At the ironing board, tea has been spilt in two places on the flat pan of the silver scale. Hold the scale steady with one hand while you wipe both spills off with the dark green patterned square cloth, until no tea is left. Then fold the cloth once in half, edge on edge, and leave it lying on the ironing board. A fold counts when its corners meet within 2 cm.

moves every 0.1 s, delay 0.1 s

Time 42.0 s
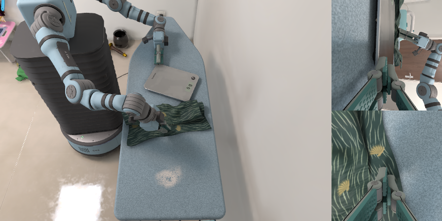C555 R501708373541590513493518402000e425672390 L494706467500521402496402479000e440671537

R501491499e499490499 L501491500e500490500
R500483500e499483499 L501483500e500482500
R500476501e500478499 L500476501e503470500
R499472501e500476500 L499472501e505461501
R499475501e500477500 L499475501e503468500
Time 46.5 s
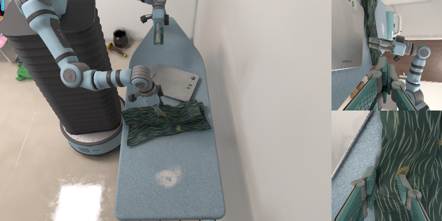C555 R495707398524596512519508402034e423660400 L494677467500522402496402478000e440641537

hold
hold
hold
hold
R500501500501500500490
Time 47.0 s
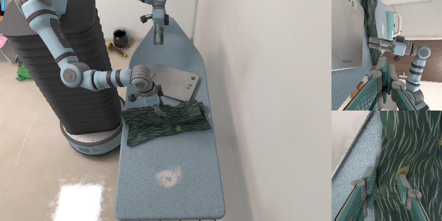C555 R495707398524596512519508402034e423660400 L494677467500522402496402478000e440641537

R500501500502500500500
R500500500503500500490
R500500500503500501490
R500500500502500501490
R500500500501500500492 L500500500
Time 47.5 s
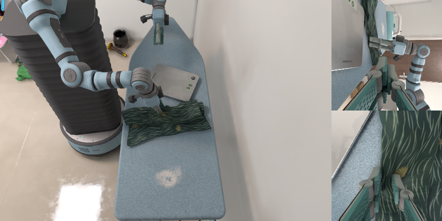C555 R495708398523596516519512403014e423659400 L494677467500522402496402478000e440641537

hold
R500501500500500500497
hold
R500500500500500500505
R500500500500500500495
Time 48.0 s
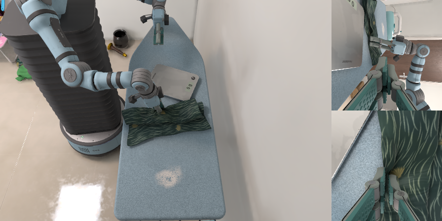C555 R495708398523596517519513403004e424659400 L494677467500522402496402478000e440641537

hold
hold
hold
hold
hold
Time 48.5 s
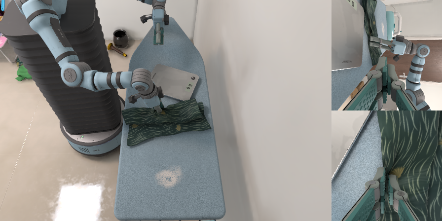C555 R495708398523596517519513403003e424659400 L494677467500522402496402478000e440642537

R499495502
R499490504
R498485507
R498483509
R497483513500498500500
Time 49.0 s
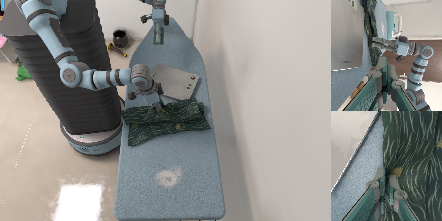C555 R495703400523596516519512403003e423659399 L494677467500522402496402478000e440642537

R497485517500497500500
R497487518501496500500
R497489516
R498494510501498501500
hold
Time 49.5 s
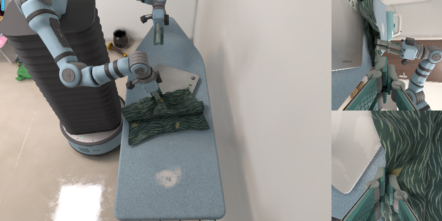C555 R493696408523596518523512403003e423658399 L494677467500522402496402478000e440642537

hold
hold
R500499500
hold
R498499507
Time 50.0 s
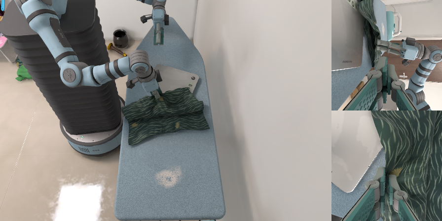C555 R493696408522596518524513404003e423659399 L494677467500522402496402478000e440642537

R497500517
R495500527
R494500532
R494499534
R494500535
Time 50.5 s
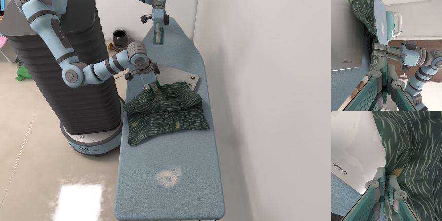C555 R491696419522596517523512403003e423662402 L494677467500522402496402478000e440642537

R494500534501499500500
R494500534
R495500531
R496500528
R497500519
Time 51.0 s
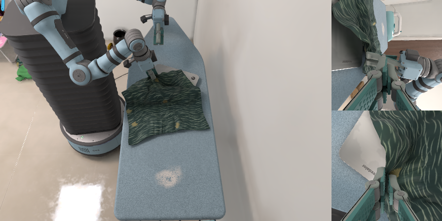C555 R488696436523596518524512404003e424670413 L494677467500522402496402478000e440642537

R498500509
hold
hold
hold
R500499500
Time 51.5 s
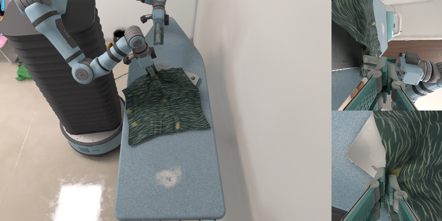C555 R487696439522596518524513404003e425672417 L494677467500522402496402478000e440642537

R501499496
R503500486
R505500476
R507500470
R508500467
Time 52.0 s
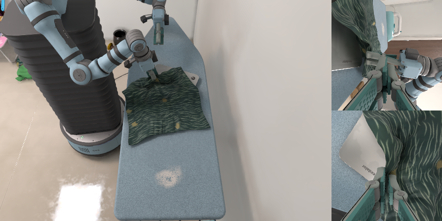C555 R489696433522596519524513404003e424670413 L494677467500522402496402478000e440642537

R508500467
R508500467
R507501467
R507502467
R508503467
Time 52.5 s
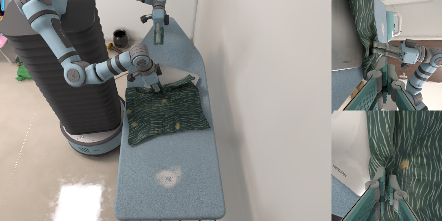C555 R493697416522596519524514404003e424662403 L494677467500522402496402478000e440642537

R508503466
R508504467
R508504468
R507505469
R507505470
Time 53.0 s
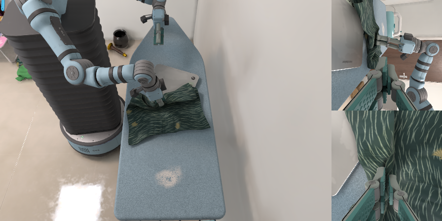C555 R498699399522596520524514404003e427656400 L494677467500522402496403478000e440642537

R507505472
R507506474498501500500
R506506477
R505506479
R505505482
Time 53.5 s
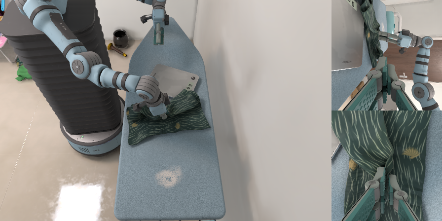C555 R501702385522596519524514404003e434649402 L494677467500522402496403478000e440642537

R504504487
hold
hold
hold
hold
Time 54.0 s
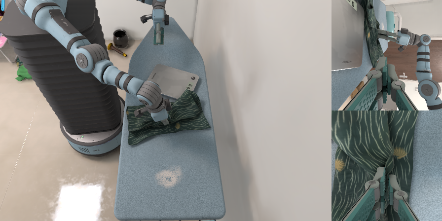C555 R502704380522596518524513404003e440643403 L494677467500522402496402478000e440642537

hold
hold
hold
hold
hold
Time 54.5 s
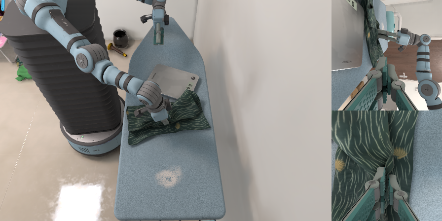C555 R502704380522596518524513404003e440643403 L494677467500522402496402478000e440642537

hold
hold
hold
hold
hold
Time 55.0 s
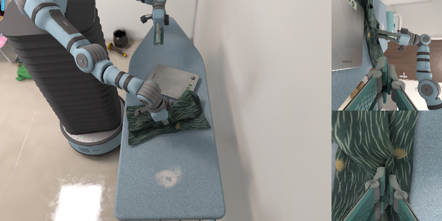C555 R502704381522596518524513404003e440643403 L494677467500522402496402478000e440642537

hold
hold
hold
hold
hold
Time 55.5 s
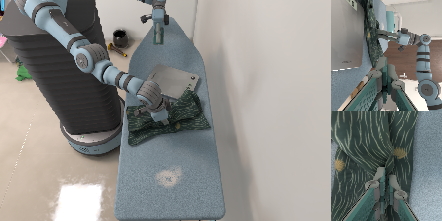C555 R502704381522596518524513404003e440643403 L494677467500522402496402478000e440642537

hold
hold
hold
hold
hold
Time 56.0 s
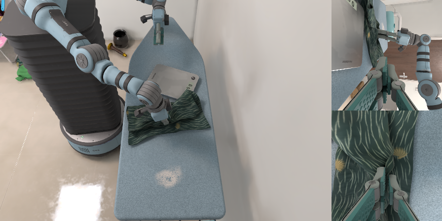C555 R502704381522596518524513404003e440643403 L494677467500522402496402478000e440642537

hold
hold
hold
hold
hold
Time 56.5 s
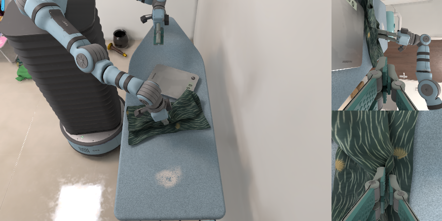C555 R502704381522596518524513404003e440643403 L494677467500522402496402478000e440642537

hold
R499496499501500495500
R499492499502500490500
R497489501503499487500
R497488501504499486500 Le501496500
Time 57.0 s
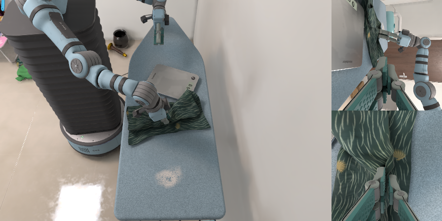C555 R502702380530594519524512404003e434647400 L494677467500522402496402478000e440642537

R497488502505499486500
R498490502504499488500
R498494502503499493500
R499497501
hold
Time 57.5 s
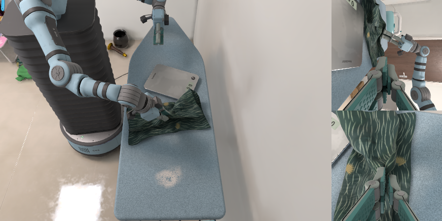C555 R501697381546585524527512405003e420650391 L494677467500522402496402478000e440641537

hold
hold
hold
hold
hold
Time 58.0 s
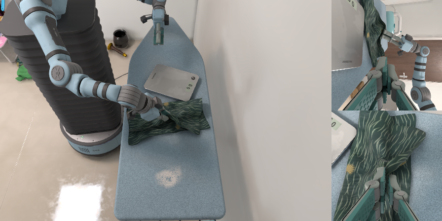C555 R501697381546585525528513405003e420650391 L494677467500522402496402478000e440642537

hold
R503504501499502503500
R506508502498504507500
R508511502498505510500
R509513502497505511500
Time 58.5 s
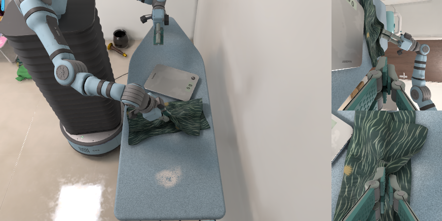C555 R503699381542588522524513404003e423650393 L494677467500522402496403478000e440642537

R508513503497503508500
R506513502
R503512501
R502510500500501500500
R502506500
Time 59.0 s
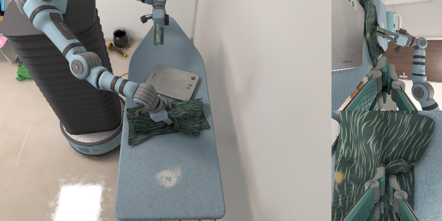C555 R506706382534592519519513403003e434649401 L494677467500522402496402478000e440642537

R501502500
hold
hold
hold
hold
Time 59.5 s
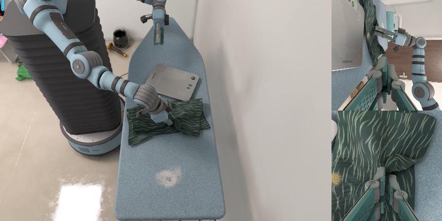C555 R506707382534592519519513403003e435649402 L494677467500522402496402478000e440642537

R500501500
R499501500
hold
R499500500500501500500
R500500500500502500500
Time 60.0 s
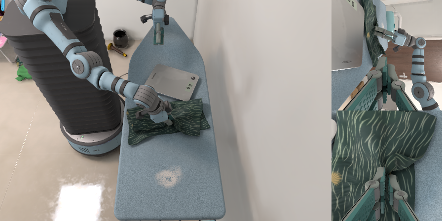C555 R506707382534592519518513403003e434649402 L494677467500522402496402478000e440642537

R499500497500503500500
R499500494500503500500
R498500490500503500500
R498500486500503500500
R497501483499503500500
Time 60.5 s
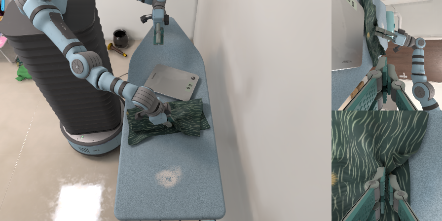C555 R505707379535592517514513402003e434649401 L494677467500522402496402478000e440642537

R497500483499503500500
R498500485499504499500
R499500489
R499501493499502500500
hold
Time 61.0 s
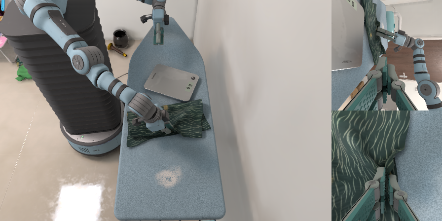C555 R504707372537592515509513401003e437643401 L494677467500522402496402478000e440642537

hold
hold
hold
hold
hold
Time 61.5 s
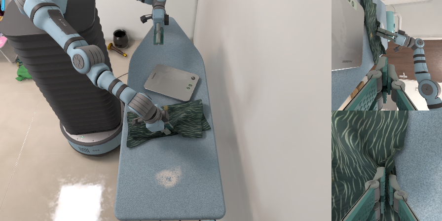C555 R504707372536592515508512401003e438642401 L494677467500522402496402478000e440642537

hold
hold
R501501500
R501502500
R500502500
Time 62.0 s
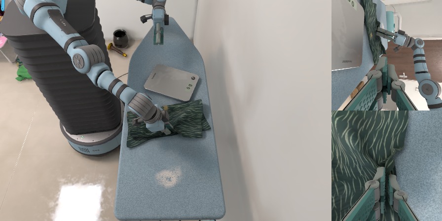C555 R504707372537592515508512401003e438642401 L494677467500522402496402478000e440642537

R500502500
hold
R500503500
R500503500500501500500
R500502499500502500500
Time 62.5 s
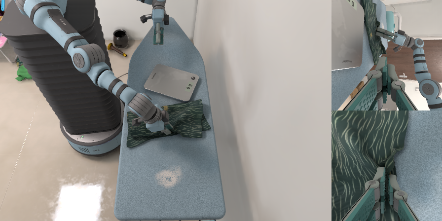C555 R504708372537592515508512401003e438641401 L494676467500522402496402478000e440642537

R500503497500503500500
R500503494500503500500
R500503491499503499500
R499503488497504499500
R499503486497504498500
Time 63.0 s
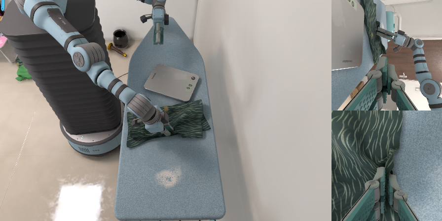C555 R504708370538592513504512401003e439640401 L494676468500522402496402478000e440642537

R499503486497504498500
R499503487497504498500
R500504490
hold
R500503497499501500500
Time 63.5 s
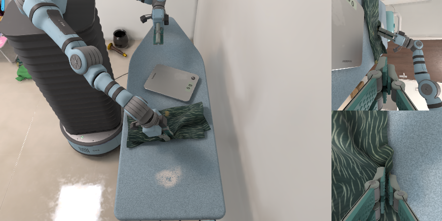C555 R504708365541591507498509400003e437642399 L494676468500522402496402478000e440642537

hold
hold
hold
hold
R501497502
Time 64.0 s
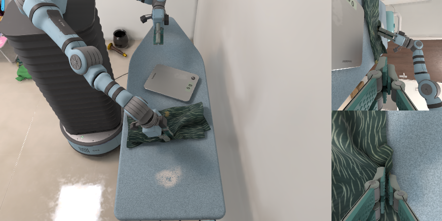C555 R504708364541591507498508400003e436642399 L494676467500522402496402478000e440642537

R502491505
R503487510
R504486515501499499500
R505488521500498499500
R506491525500498498500
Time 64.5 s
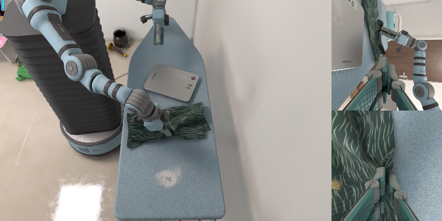C555 R505703368541591506498507400003e431647397 L494677467500522402496403478000e440642537

R506495527500498498500
R506497525500498498500
R505502520
R504507514501499499500
R502512509
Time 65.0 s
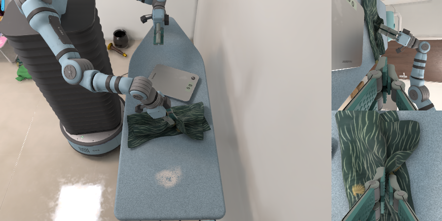C555 R508702380544590506501506400003e427653398 L494677467500522402496402478000e440642537

R500512505
R500507503
R500502501
hold
hold
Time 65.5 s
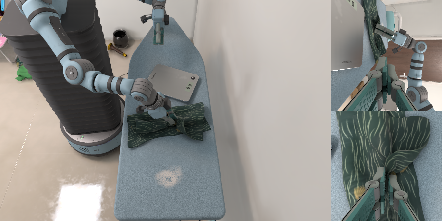C555 R508705382544590507501507400003e427655399 L494677467500522402496402478000e440642537

hold
R497492504
R494485510
R490482516500498502500
R487483520501496503500
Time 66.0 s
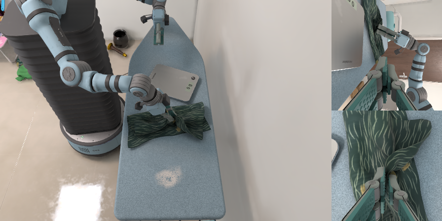C555 R507702384544590506501506400003e424656398 L494677467500522402496402478000e440642537

R485487526502491507500
R484492531503487510500
R484495535503485513500
R485497536503486512500
R486499538503490509500
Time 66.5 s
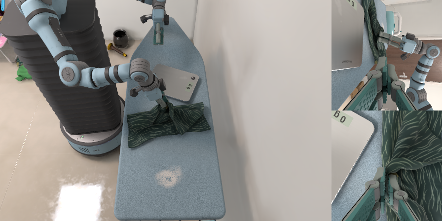C555 R499696399529595515518510402003e424656398 L494677467500522402496402478000e440642537

R487499539502495505500
R487500540
R489500540
R490501540
R491501541501499500500
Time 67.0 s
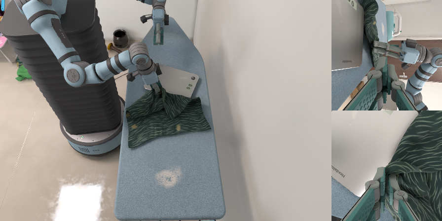C555 R493696418523596517523512403003e424662403 L494677467500522402496402478000e440642537

R491501541
R491501541
R491501537
R492500531
R495500519
